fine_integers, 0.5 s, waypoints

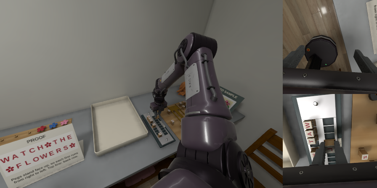R 391 -564 83, 0 0 -100, -42 -91 0, 19. L 444 267 292, 0 0 -100, 67 -75 0, 110. Base. Camera 113 -68 666, 54 -61 -58, -75 -66 0
39066,-56401,8259,-30672,6778,-14,1875,44410,26704,29222,-29339,-11183,37,11000,0,0,0

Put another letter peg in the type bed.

39359,-56508,7658,-30664,6809,-5,0,44397,26706,29233,-29346,-11184,43,11000,5,1,4
